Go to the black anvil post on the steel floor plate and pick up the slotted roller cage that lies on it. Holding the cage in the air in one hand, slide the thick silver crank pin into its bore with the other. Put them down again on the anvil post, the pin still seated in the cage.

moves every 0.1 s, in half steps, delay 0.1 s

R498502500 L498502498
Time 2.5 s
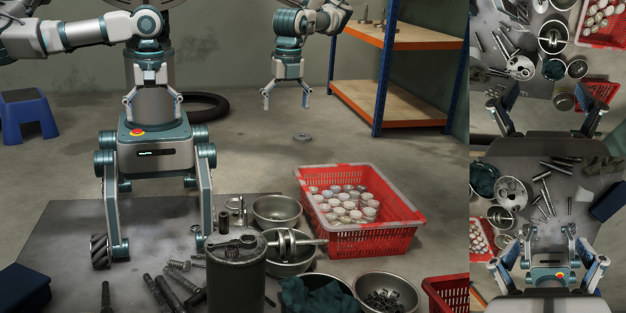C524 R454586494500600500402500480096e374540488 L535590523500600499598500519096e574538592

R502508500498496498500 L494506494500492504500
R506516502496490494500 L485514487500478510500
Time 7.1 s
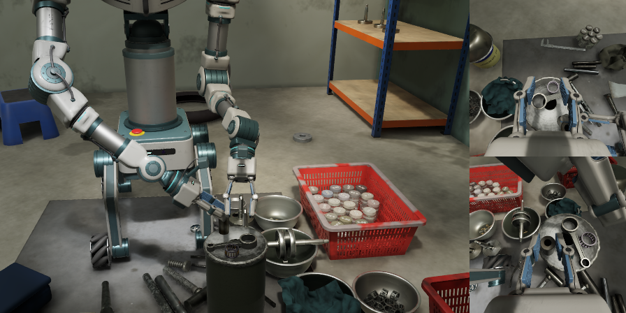C524 R493653502582557502502500400028e389569510 L504641480495569428400500507046e483590594

hold
R500502500
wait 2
R494488498
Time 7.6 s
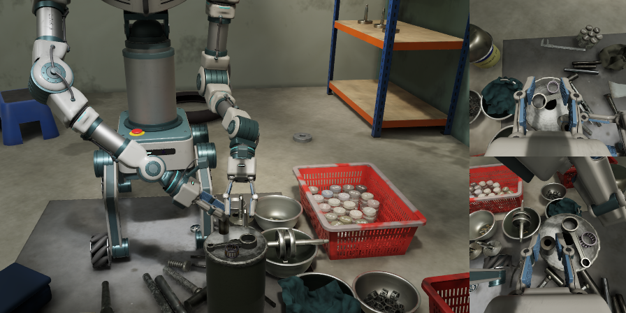C524 R493653502582557502502500400028e390569509 L504641480495569428400500507046e483590594

R486472497 L498504500
R470458493500500500500 L492514498
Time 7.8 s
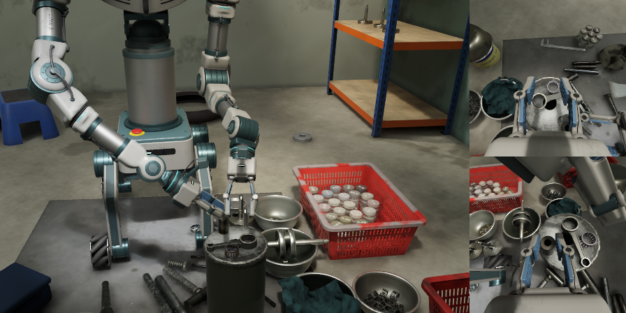C524 R492652502582557502502500400028e388569509 L504641480495569428400500507046e483590594

R454452492 L486528499
R446448490 L484544499
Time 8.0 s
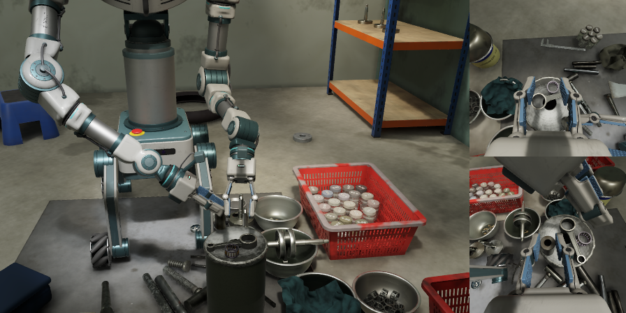C524 R490647501582558501502500400028e383566506 L504642480495569428400500507046e483590594

R448448490500500498500 L482554499
R462456494 L486550499
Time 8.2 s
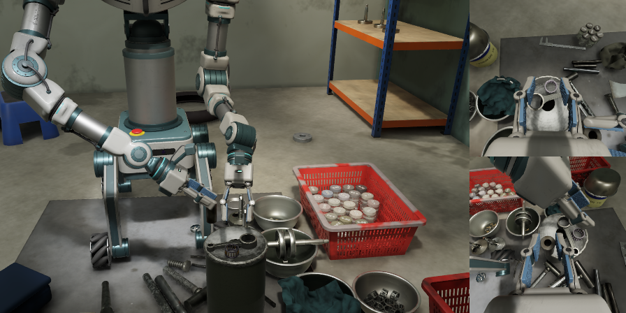C524 R484642500582558501502500400028e375563503 L502646480495569428400500507046e482590593

R478468497 L492536498500500498500
R492484498 L496520500
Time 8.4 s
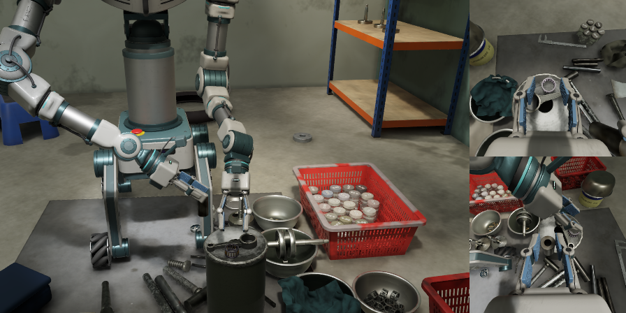C524 R479636500582558501501500400028e369560501 L500652480495569428400500507046e482590592

R498496498500500500500 L498508500
hold
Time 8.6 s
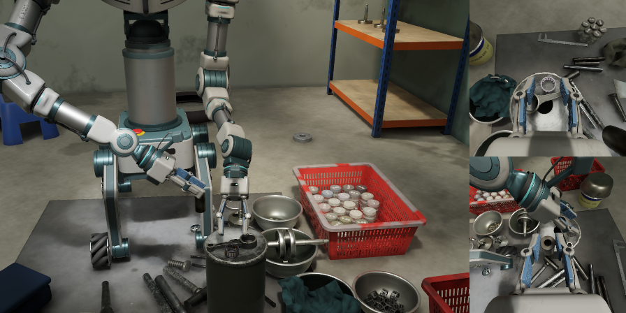C524 R478634500582557501502500400028e367559500 L500654480495569428400500507046e482590591

hold
R498502500 L498514492502500500500
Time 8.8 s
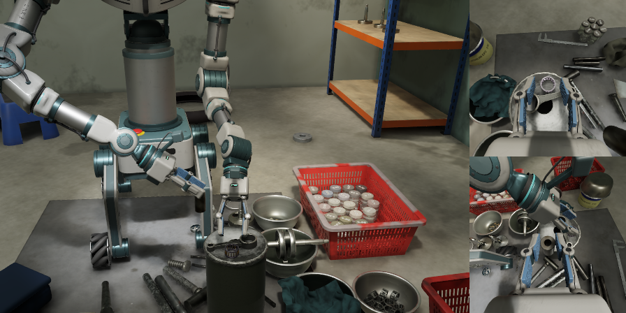C524 R478634499582558501501500400028e367559500 L500654479495569428400500507046e482590591

L497528484
L497538482
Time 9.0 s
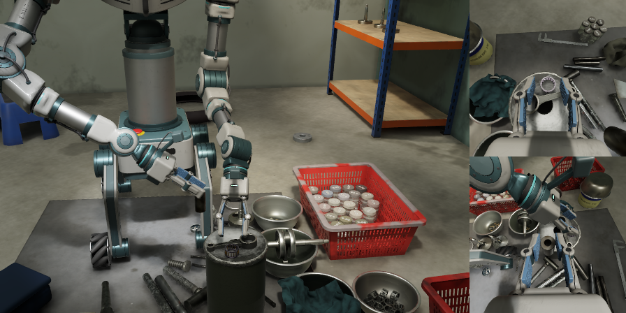C524 R478634499582558501501500400028e367559500 L500655479495570428400500507046e483590590

L497540486e527502477
L498532492e525502485
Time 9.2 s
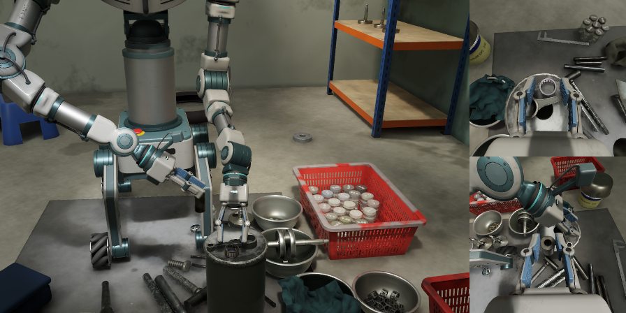C524 R478634499582558501501500400028e367559500 L499659477495570429400500507046e484591587

L500522496e516502491
L500510498e508502496
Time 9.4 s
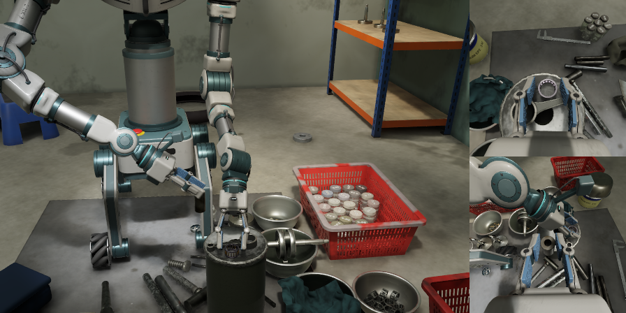C524 R478634499582558501501500400028e367559500 L499663476495570429400500507046e486591585

Le504500500
hold
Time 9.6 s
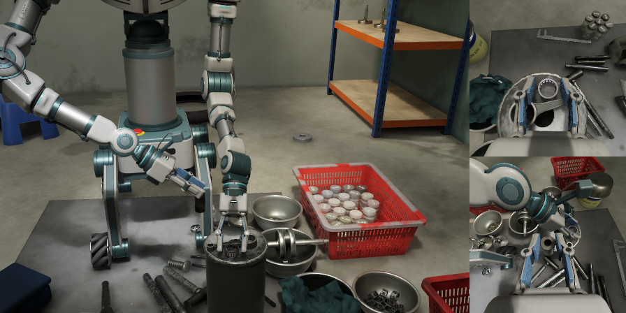C524 R478634499582558501501500400028e367559500 L499664476495570429400500507046e487591584

L498502500500500500460
L498502500500500500460
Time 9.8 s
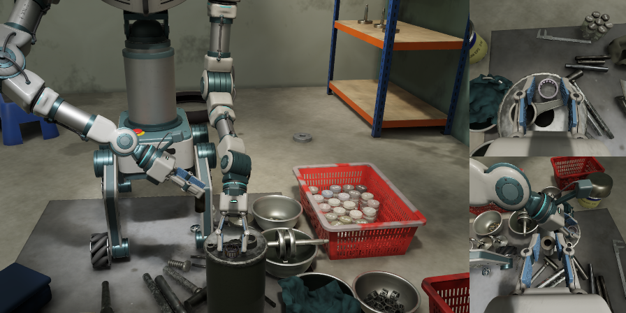C524 R478634499582558501501500400028e367559500 L499664476495570428400500507046e487591584

L500502500500500500460
L500502500500500500490
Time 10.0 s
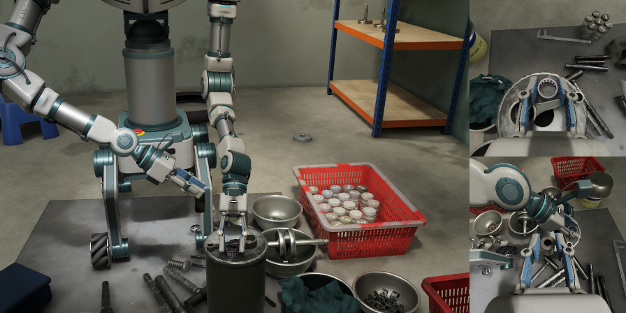C524 R478634499582558501501500400028e367559500 L499664476495570428400500507035e487591584

L500502500500500500490
L498502500500500500490
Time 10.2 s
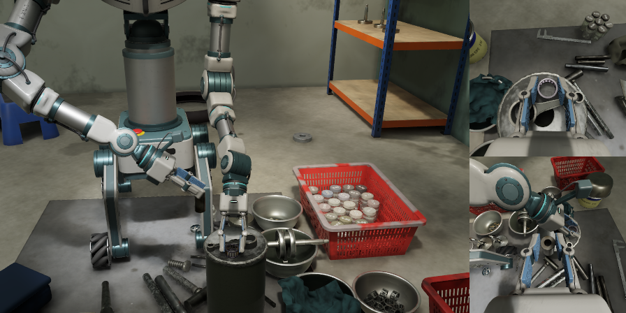C524 R478634499582558501501500400028e367559500 L499664476495570428400500507035e487591584

hold
hold
L500502500
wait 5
L498504498
hold
hold
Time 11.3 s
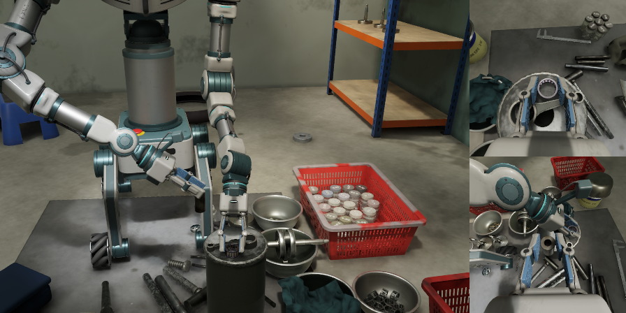C524 R478634499582558501501500400028e367559500 L499664476495570428400500507035e487591584

hold
R500500500500498498500 L498486502500504500500
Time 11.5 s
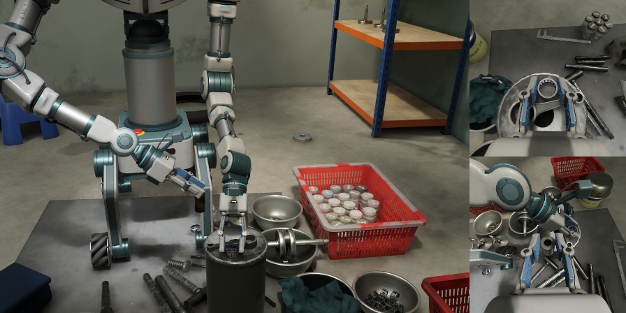C524 R478634499582558501501500400028e367559500 L499664476495570428400500507035e487591584

R502498498 L498470504500508500500
R502496498500498498500 L498468504500518500500
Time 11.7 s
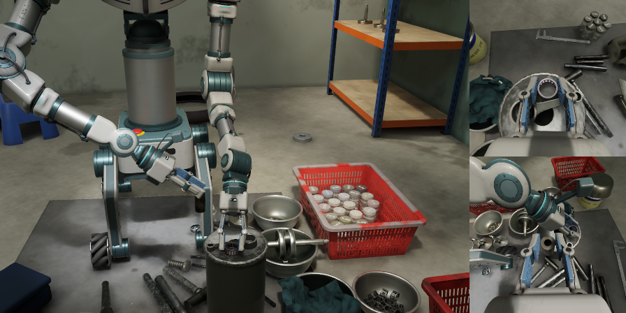C524 R478634499582557502502500400028e367559500 L499662476494570429400500509034e487591585

R502494498500498498500 L494476504500528500500
R502496498502496496500 L494480510500536502500
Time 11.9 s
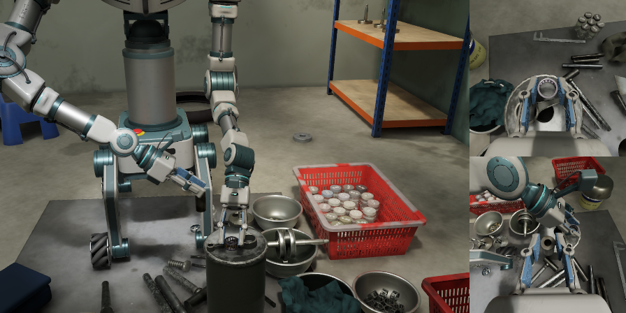C524 R478633499582557502503500400028e368558500 L499658476489570429401501516034e489591587

R502494498502496496500 L495480512500538502500
R502494496500496496500 L495480514500538500500
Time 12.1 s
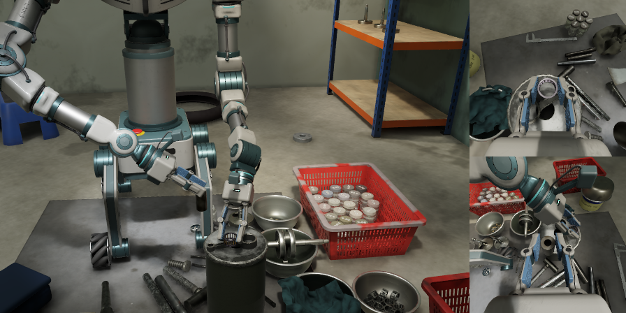C524 R479633499583555504505500400028e368557499 L498656478479570432404500529034e497591589

R504492496500496496500 L493482518500538500500
R506492496502494496500 L493482520500538502500
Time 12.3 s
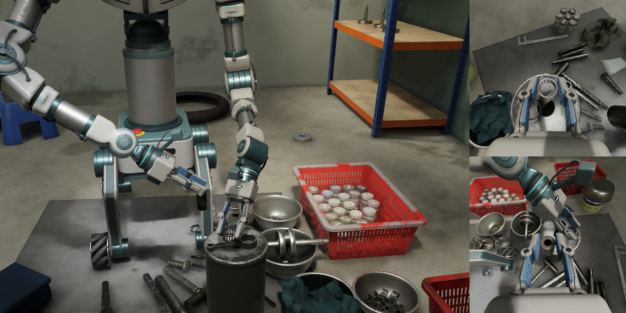C524 R479632499584554505506500400028e368556498 L498654479470570435409501542034e504591590

R506492496502494496500 L493484520500536502500
R506492498500494494500 L495488522500536500500e562484495
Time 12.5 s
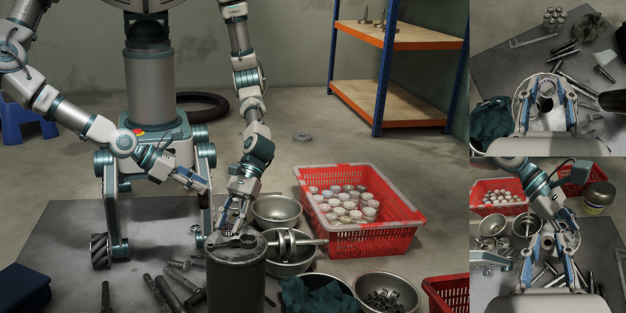C524 R480631498584553507508501400028e370555497 L497652482461570440416500554034e511589590

R508492498500492494500 L495490524500538500500e556484492
R510494498500492494500 L495490524500538502500e546486490
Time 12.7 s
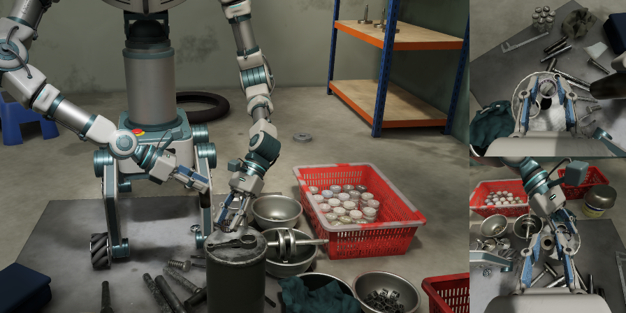C524 R480630498585551509511500401028e370554496 L497651484454570446424500565034e517588590

R512494498502494494500e526486489 L495492524500536502500e538488488
R510496500502494494500e524488489 L495496526500536500500
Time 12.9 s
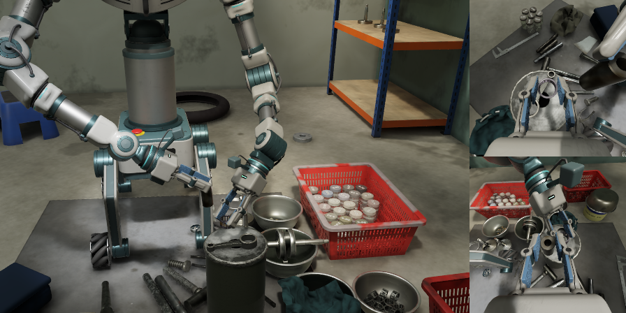C524 R482629498586550512513500401028e372553495 L496649487446570453434500575034e522587589

R510498500e524490493 L495498526500536500500
R508502502500496496500 L493498526500536500500
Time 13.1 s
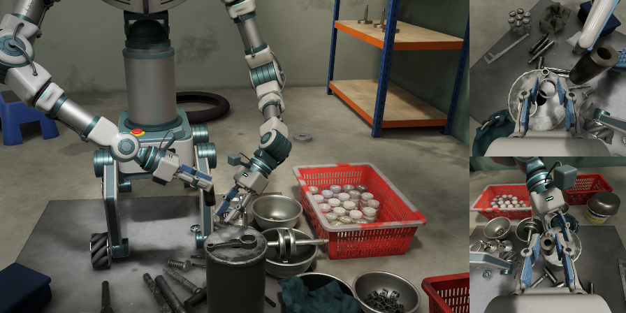C524 R483629498587548514516501401028e374552494 L496649490440570460445500583034e525585587

R506500500500496496500 L493498526500536500500
R506500502500496496500 L493504526500536500500
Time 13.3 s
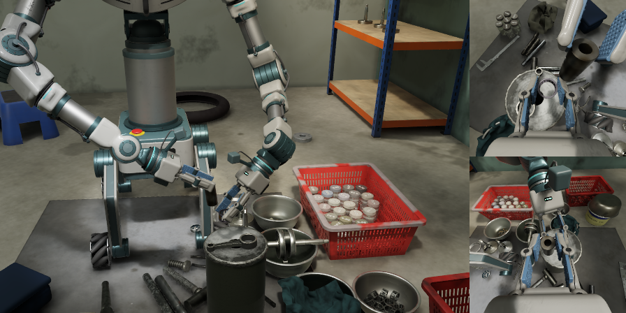C524 R484629498587547515517500401028e376551494 L495649493435570469456500590034e528584586

R506500502 L495506524500534500500
R504502500500498498500 L497506520500528500500
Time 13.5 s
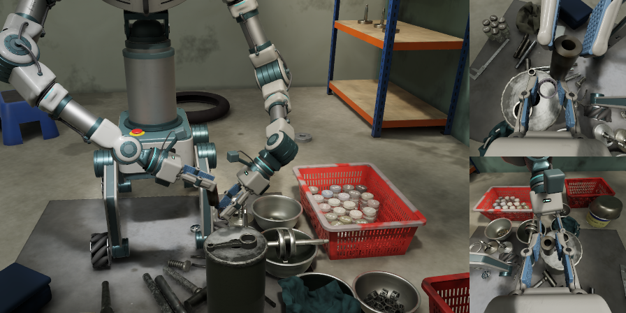C524 R485629498588546516518500402028e377551494 L495649496432569477469500595034e529583583

R502502500 L497506514500520500500
R500502500500498498500 L498504506500510500500
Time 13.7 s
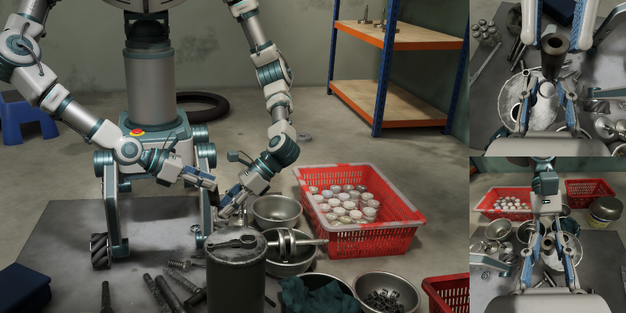C524 R485629498588545517519500402028e378551494 L494649498430569484478500598034e530583581

hold
hold
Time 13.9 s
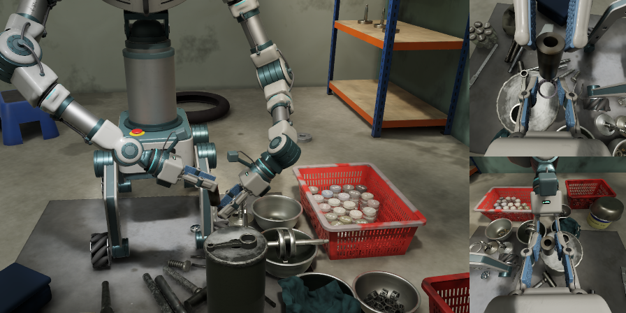C524 R485629498588545517520500402028e379551494 L494650498429569486481500598034e531582580

hold
R502502500
R504504502
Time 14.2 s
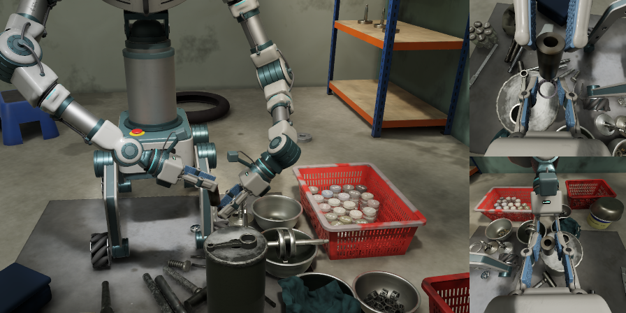C524 R485629498588545517520500402028e379551494 L494650498429569486481500598034e531582580

R506506504
R508506502
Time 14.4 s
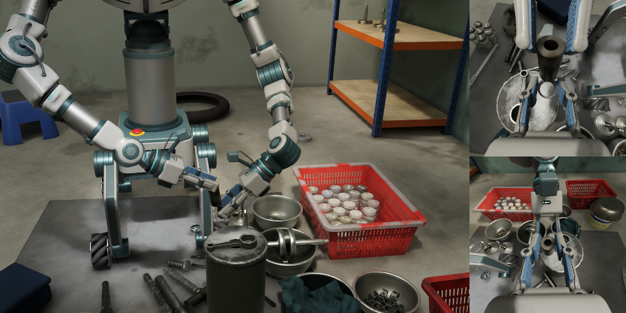C524 R486630498588545518520500402028e379552494 L494650498429569486481500598034e531582580

R508506502
R506506502
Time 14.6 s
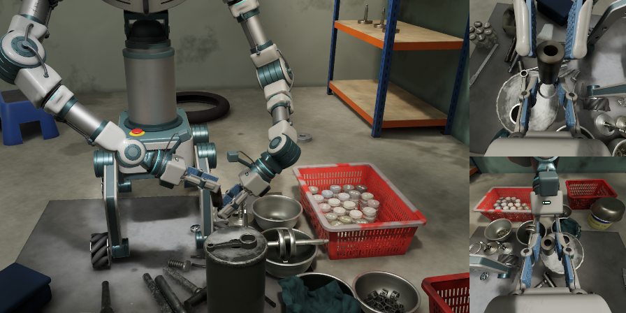C524 R487630498588545517520500402028e380552495 L494650498429569486481500598034e531582580

R506506502
R508506502
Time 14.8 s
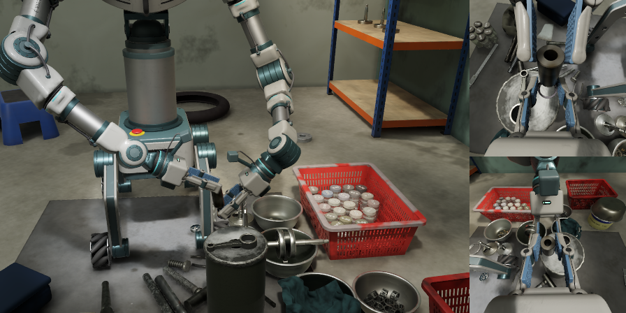C524 R488631499588545517520500402028e381553495 L494650498429569486481500598034e531582580

R508506502
R506506502
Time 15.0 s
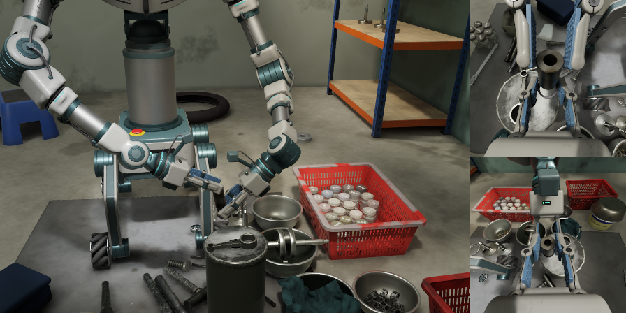C524 R489631499588545517520500402028e382553495 L494650498429569486481500598034e531582580

R506506502
R508506502
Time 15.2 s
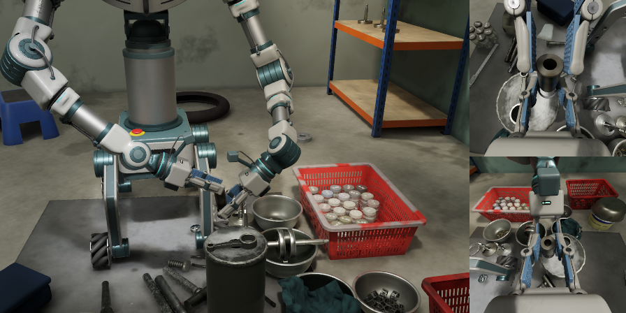C524 R490632499588545517520500402028e383554496 L494650498429569486481500598034e531582580

R508506502
R506506502
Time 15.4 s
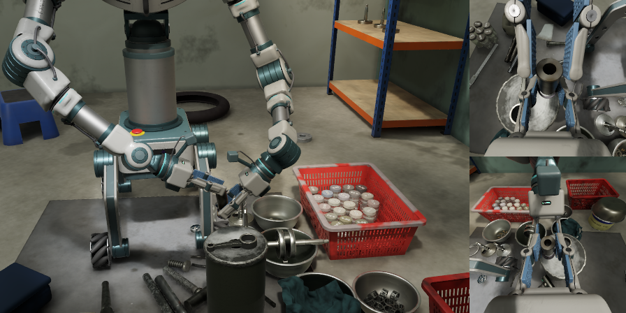C524 R491633499588545517520500402028e384554496 L494650498429569486481500598034e531582580

R502506500
R500506500
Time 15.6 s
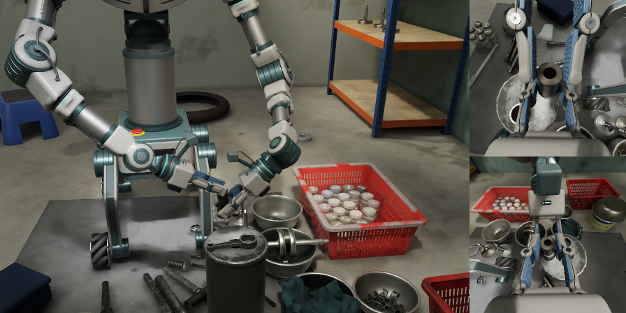C524 R492633499588545517520500402028e385555496 L494650498429569486481500598034e531582580

R498506500
R496506500
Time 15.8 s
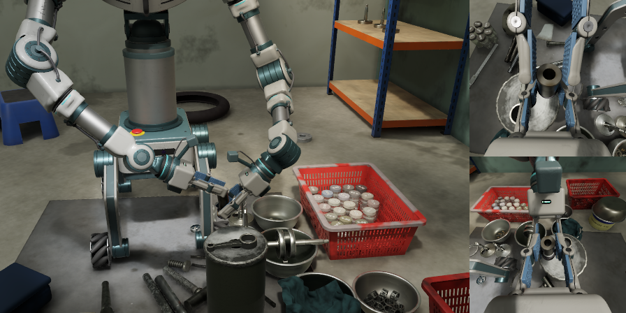C524 R492634499588545517520500402028e386555497 L494650498429569486481500598034e531582580

hold
R496504500500500502500
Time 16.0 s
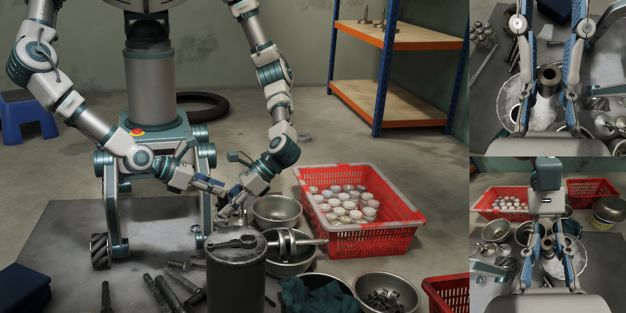C524 R491634499588545517520500402028e386555497 L494650498429569486481500598034e531582580

R500506500500500506500
R506506500498500510500
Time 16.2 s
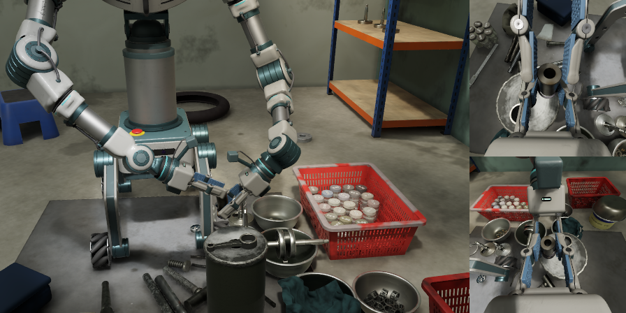C524 R491635499587546517520500402028e386555497 L494650498429569486481500598034e531582580

R508506502497500514500
R508508502497500514500
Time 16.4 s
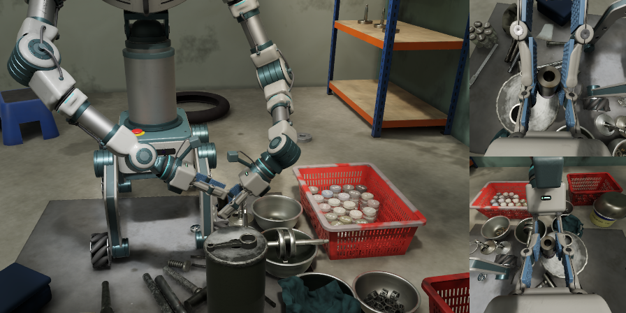C524 R492636499585550517520500402028e388554496 L494650498429569486481500598034e531582580

R506508502499500512500
R504510500 L500502500
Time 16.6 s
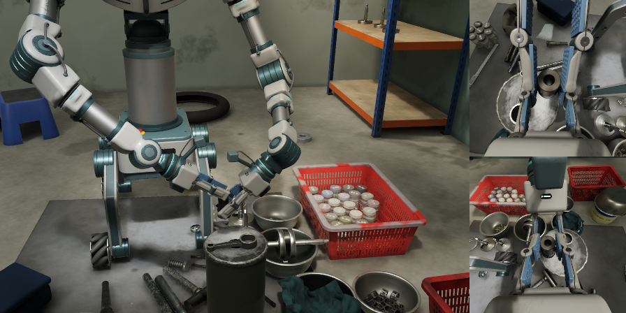C524 R493636500582555517520500402028e390552495 L494650498429569486481500598034e531582580

R502510500498500504500
R500510500
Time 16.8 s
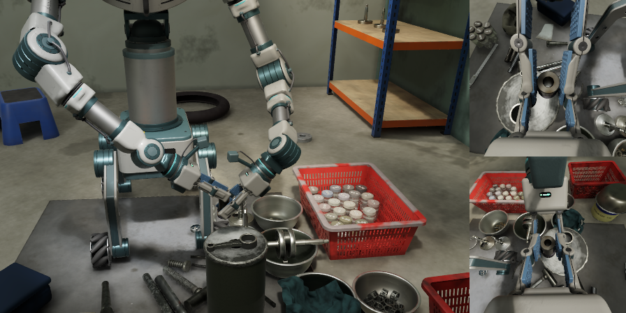C524 R493638500581556517520501402028e392551495 L494650498429569486481500598034e531582580

R500508500
R498506500
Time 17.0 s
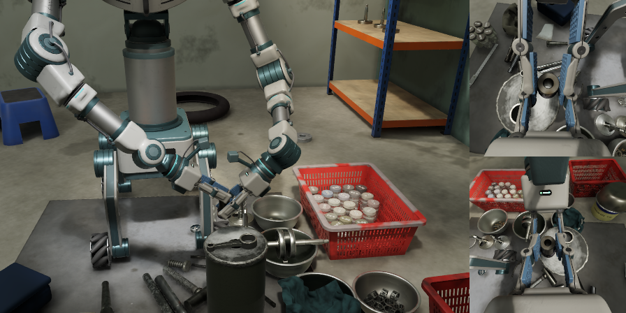C524 R493638500580557516520500402028e393551495 L494650498429569486481500598034e531582580

hold
R498502500
